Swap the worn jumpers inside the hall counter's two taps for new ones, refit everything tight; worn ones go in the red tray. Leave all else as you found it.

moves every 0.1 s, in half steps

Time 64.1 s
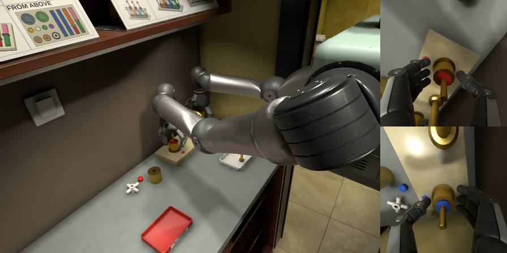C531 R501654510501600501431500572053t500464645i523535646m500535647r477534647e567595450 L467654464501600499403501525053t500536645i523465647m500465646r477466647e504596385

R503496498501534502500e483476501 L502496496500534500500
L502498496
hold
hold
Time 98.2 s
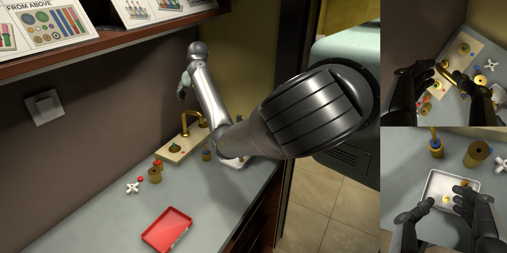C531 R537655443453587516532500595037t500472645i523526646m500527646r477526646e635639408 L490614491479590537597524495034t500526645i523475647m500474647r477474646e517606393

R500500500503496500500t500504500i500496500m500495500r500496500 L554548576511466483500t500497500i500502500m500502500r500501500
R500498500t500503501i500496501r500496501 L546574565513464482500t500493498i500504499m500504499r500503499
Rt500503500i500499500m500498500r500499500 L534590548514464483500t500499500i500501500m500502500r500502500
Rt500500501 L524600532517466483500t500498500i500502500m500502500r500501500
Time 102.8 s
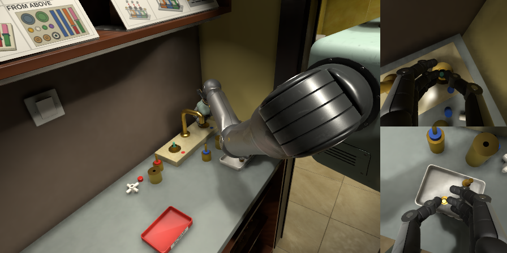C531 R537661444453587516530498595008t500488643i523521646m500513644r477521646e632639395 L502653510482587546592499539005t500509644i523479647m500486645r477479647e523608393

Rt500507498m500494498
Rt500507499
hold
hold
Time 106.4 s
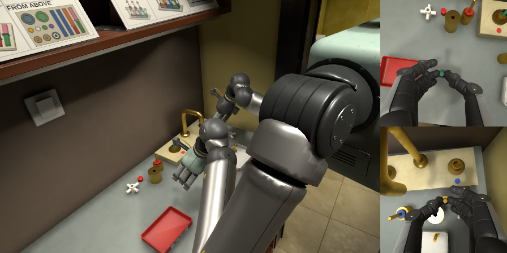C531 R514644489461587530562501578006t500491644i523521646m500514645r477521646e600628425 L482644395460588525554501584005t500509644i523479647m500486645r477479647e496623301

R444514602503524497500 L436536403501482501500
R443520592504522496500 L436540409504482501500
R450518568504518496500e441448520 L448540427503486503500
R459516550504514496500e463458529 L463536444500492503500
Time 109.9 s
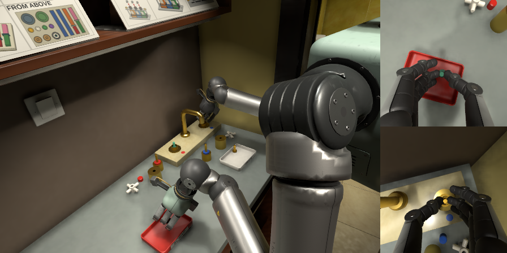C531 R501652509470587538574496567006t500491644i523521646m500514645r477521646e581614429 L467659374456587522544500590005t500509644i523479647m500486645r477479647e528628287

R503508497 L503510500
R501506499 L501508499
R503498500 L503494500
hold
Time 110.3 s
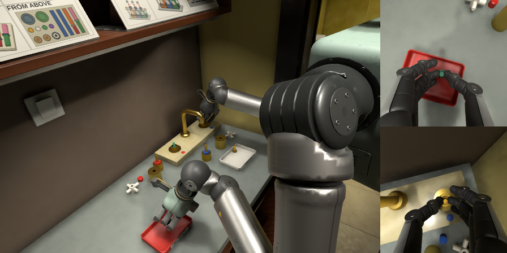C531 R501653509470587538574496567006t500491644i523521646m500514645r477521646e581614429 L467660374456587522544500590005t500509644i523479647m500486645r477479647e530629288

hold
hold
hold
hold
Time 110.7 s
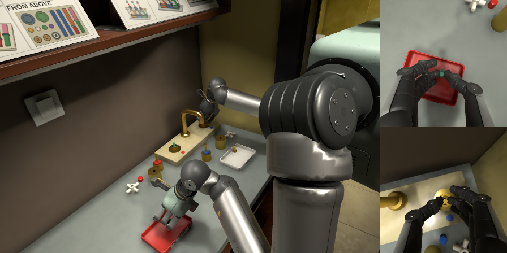C531 R501653509470587538574496567006t500491644i523521646m500514645r477521646e581614429 L467660374456587521544500590005t500509644i523479647m500486645r477479647e529628287

Rt500503499m500496499 L501500499t500496498m500505498
Rt500501500m500499500 L501502499t500499500m500501500
R503498500500498500500t500499500i500501500m500501500r500501500 Lt500501500i500499500m500499500r500499500
hold
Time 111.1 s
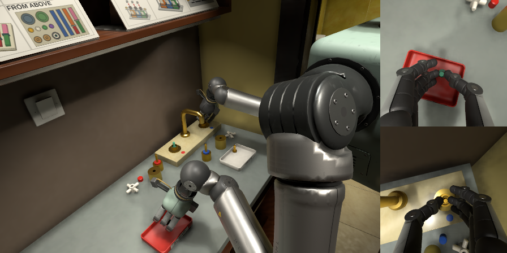C531 R501653509470588538574496567008t500490645i523521646m500516645r477522646e581614429 L467660373456587521544500590008t500510644i523478647m500484646r477478647e531629288

Rt500499500i500502500m500501500r500502500 Lt500501500i500498500r500498500
R504496499t500498500i500502500m500501500r500502500 L503496500t500502500i500498500m500499500r500498500
R504482499t500495500i500505500m500504500r500505500 L503482500t500505500i500495500m500496500r500495500
R506472497t500491500m500506500r500504500 L504468504t500510500i500497500m500494500r500496500
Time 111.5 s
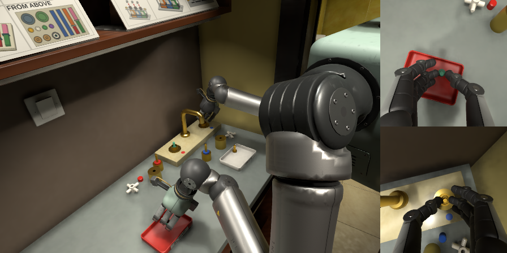C531 R501651509470588538574496567013t500487645i523525646m500518645r477525646e582615430 L467658374456587522544500590013t500513644i523475647m500482645r477475647e528628287

R518476490501498504500t500489500i500502500m500505501r500502500 L504462524500504500500t500510501i500499500m500495501r500498500
R535488478501496507500 L509460548500508500500t500508501i500501500r500501500
R546502461501496504500i500498500m500500501r500498500 L512464573499510499500i500502500m500500501r500502500
R543504447503496500500 L512470590500514497500t500503500i500503499r500503500
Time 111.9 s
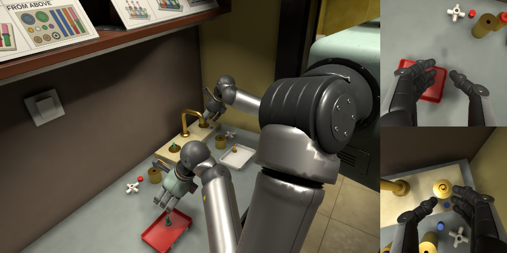C531 R507649504467586538572497569026t500479645i523526646m500522646r477526646e588621427 L468651383458588523548500588025t500521645i523475647m500478646r477475647e509624289

R539506437503496497500i500497500r500497500 L509476607500516497500i500503500r500503500
R535504433501496496500i500497500r500497500 L508482617500520497500i500503500r500503500
R536502432i500497500r500497500 L504486624501522499500
R538498433499498499500 L504490627501522499500
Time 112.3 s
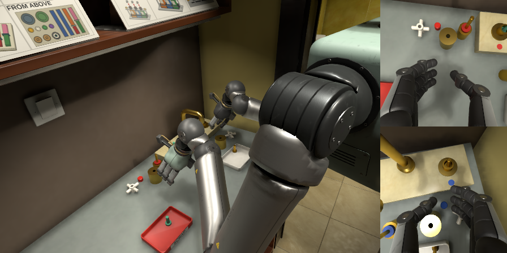C531 R516650488467586539571495571026t500478645i523522646m500521647r477522646e601628427 L469648412463588529561500579026t500523645i523479647m500479647r477478647e505631314

R539496435 L502492623503522500500r500501500
R538494433497500500500r500499500 L501496624503524500500
R539496435 L498498624501522501500
R539500435497502503500 L498498622503522503500
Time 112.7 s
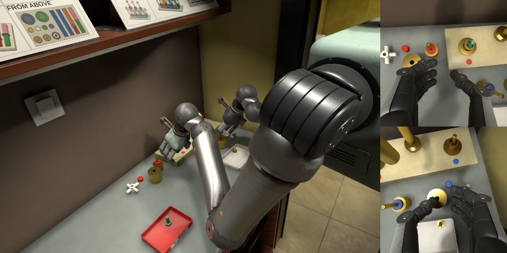C531 R524650473467586538570496571026t500477645i523521646m500521647r477521646e615628436 L469647440469588535574499567026t500523645i523479647m500479647r477479647e510633340

R539506435 L497500612503520503500
R538512439497502500500 L495500596503516503500
R532518450 L495500576504514501500
R525520463499502501500 L496502558503510500500
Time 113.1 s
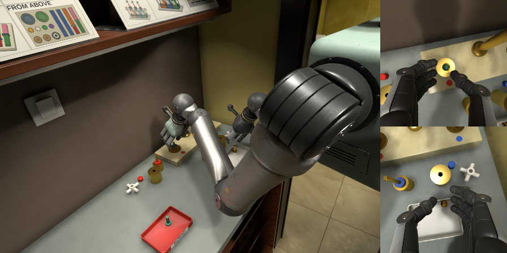C531 R531653461466587537571498570026t500477645i523521646m500521647r477521646e626626444 L468647461473587540582499558026t500523645i523479647m500479647r477479647e516630361

R513512479 L497502531501504501500
R504502493500500500500
hold
hold
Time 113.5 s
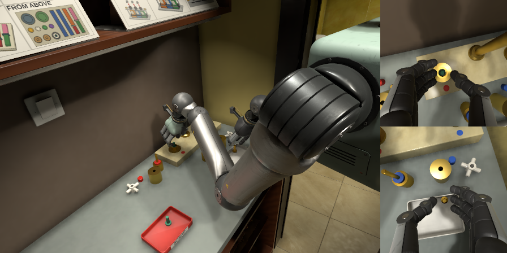C531 R532654460466586537572498570026t500477645i523521646m500521647r477521646e628627443 L468647463472587540582500557026t500523645i523479647m500479647r477479647e517628364

hold
hold
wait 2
R499496496 L500498497
L499498496
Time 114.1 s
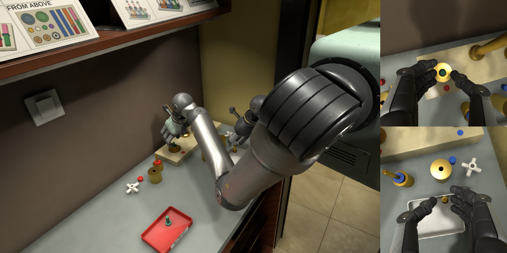C531 R532654460466587537572498570026t500477645i523521646m500521647r477521646e628627443 L468647463472587541582500557026t500523645i523479647m500479647r477479647e517628364

hold
R500498497
hold
hold
R503498500 L504498501500502500500 B500500501
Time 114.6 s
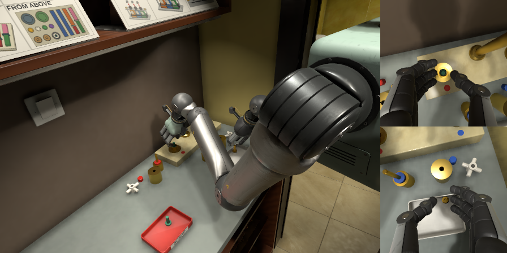C531 R532654460466587537572498570026t500477645i523521646m500521647r477521646e628626444 L467648463472587541582500557026t500523645i523479647m500479647r477479647e517628364

R507498501500502500500 L509498506 B500500503
R513498504 L511498511500502500500 B500500507
R517498508500504500500 L517498517500504500500 B500500511
R523498511500506500500 L524498524500506500500 B500500514
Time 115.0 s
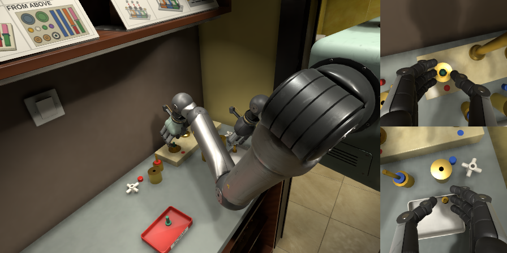C531 R532654460466587537572498570026t500477645i523521646m500521647r477521646e628626445 L467648463473587540582500557026t500523645i523479647m500479647r477479647e517628364

R527498513500508500500 L528498529501508501500 B500500516
R529498513500508500500 L532498530501508501500 B500500518
R532498514500508500500 L533498532500508500500 B500500520
R535498515500508500500 L534496534501508499500 B500500521
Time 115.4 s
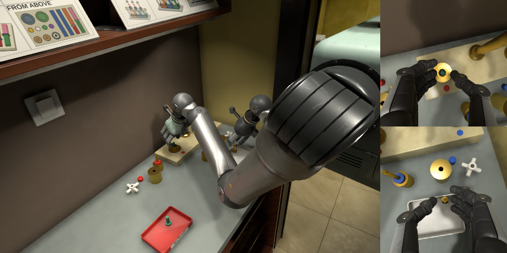C531 R532654460466587537572499570026t500477645i523521646m500521647r477521646e628624450 L468648463472587541582500557026t500523645i523479647m500479647r477479647e519626364

R534498515502508499500 L536498535502508499500 B500500521
R533498517502508499500 L535498536500508500500 B500500521
R530498514500508500500 L532498533500508500500 B500500520
R528498513500508500500 L528498529500508500500 B500500519
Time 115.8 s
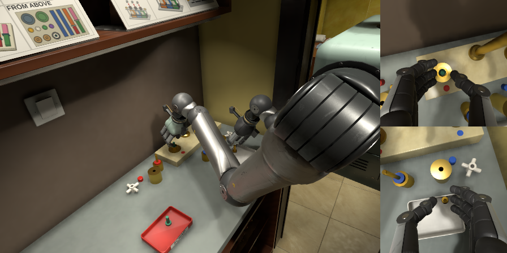C531 R532654460466587537572498570026t500477645i523521646m500521647r477521646e627622455 L468648463473587541582499557026t500523645i523479647m500479647r477479647e520624364

R526498511500506500500 L525496523500506500500 B500500516
R520498507500506500500 L522498519500506500500 B500500513
R514498505 L516498515 B500500510
R510496503 L510498510 B500500506
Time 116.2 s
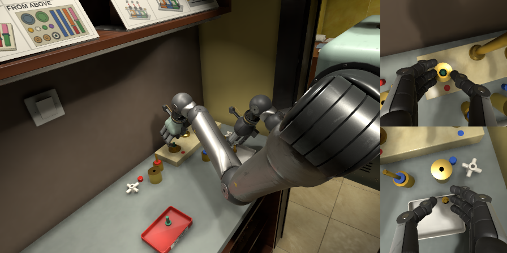C531 R532654460466587537571498570026t500477645i523521646m500521647r477521646e626621458 L467647463472587540582500557026t500523645i523479647m500479647r477479647e521623363

R504498499 L504498502 B500500503
R502498499
hold
hold
R502510496e506514481 L502512499
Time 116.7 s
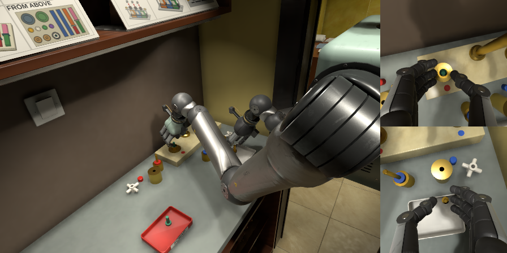C531 R532654460466587537571498570026t500477645i523521646m500521647r477521646e626621458 L467648463472587540582500557026t500523645i523479647m500479647r477479647e521623363

R504522495500502500500e514526464 L502524499502502499500
R504526495e514530456 L502526499
R502522496e510526459 L503522498
R502512496e506516474
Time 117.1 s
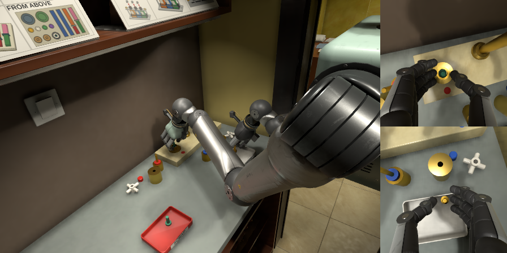C531 R532660460467587537572498570026t500477645i523521646m500521647r477521646e629626450 L468653463473587541583499556026t500523645i523479647m500479647r477479647e524624363

Re502506489 L501504497
hold
hold
Lt500495501m500503501
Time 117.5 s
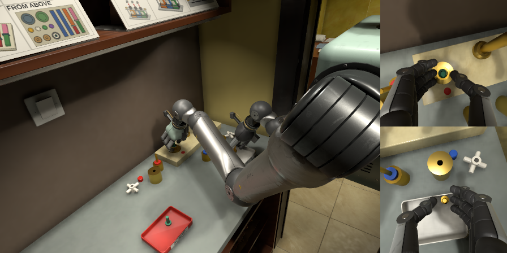C531 R532660460466587537572498570026t500477645i523521646m500521647r477521646e630627449 L468654463473587541582499557026t500523645i523479647m500479647r477479647e524624363

R501498497 Lt500492499m500507498
Lt500492499
Lt500491498m500507498
Lt500492498m500506498
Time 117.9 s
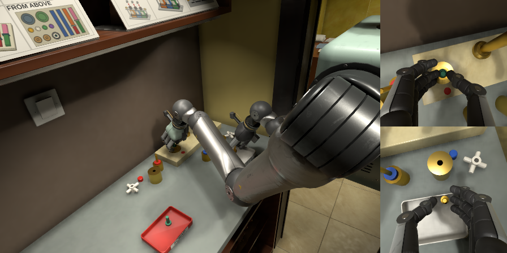C531 R532660460466587537572498570026t500477645i523521646m500521647r477521646e630627449 L468654463473587541582499557009t500514644i523479647m500486645r477479647e524624363

Lt500492498m500506498
Lt500492498m500506498
Lt500492498
hold
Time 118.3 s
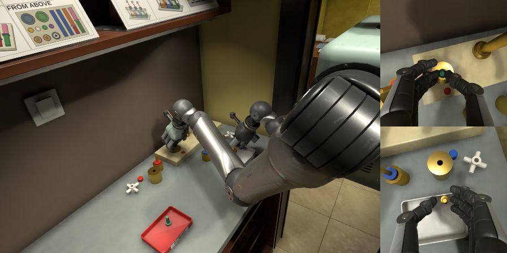C531 R532660460466587537572498570026t500477645i523521646m500521647r477521646e630627449 L468654463473587541582499557005t500510644i523479647m500487645r477479647e524624363

Lt500492498m500507497
hold
hold
hold
hold
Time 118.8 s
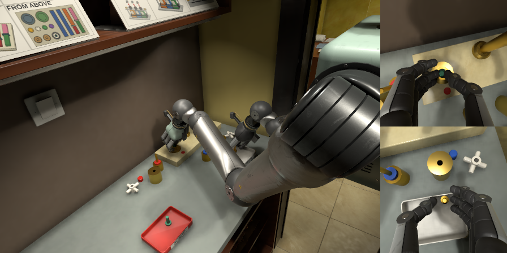C531 R532660460466587537572498570026t500477645i523521646m500521647r477521646e630627449 L468654463473587541583499556005t500508644i523479647m500486645r477479647e524624363

L498498497
hold
hold
hold
Rt500507500m500495500
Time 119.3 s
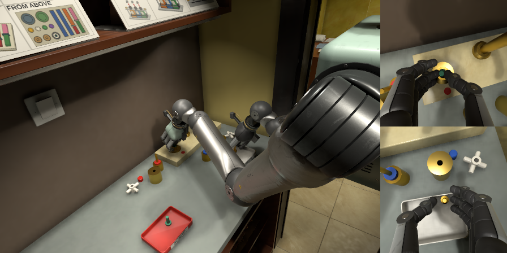C531 R532660460466587537572498570026t500477645i523521646m500521647r477521646e630627449 L468654463473587541583499556005t500508644i523479647m500486645r477479647e524624363

Rt500507499m500493498
Rt500508499m500493498
Rt500508498m500493497
Rt500508498m500494498
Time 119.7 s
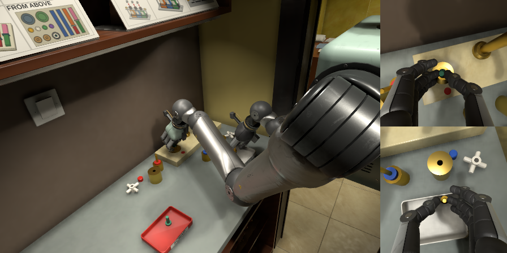C531 R532660460466587537572498570011t500485644i523521646m500514645r477521646e630627449 L468654463473587541582499557005t500508644i523479647m500486645r477479647e524624363

Rt500507498m500495498
Rt500507499m500495498
Rt500505500
hold
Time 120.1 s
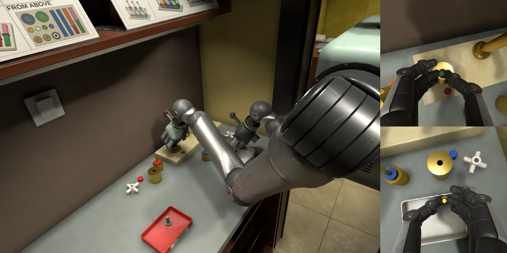C531 R532660460466587537572498570006t500489644i523521646m500513644r477521646e630627449 L468654463473587541582499557005t500508644i523479647m500486645r477479647e524624363

Rm500494498
hold
hold
R501486497
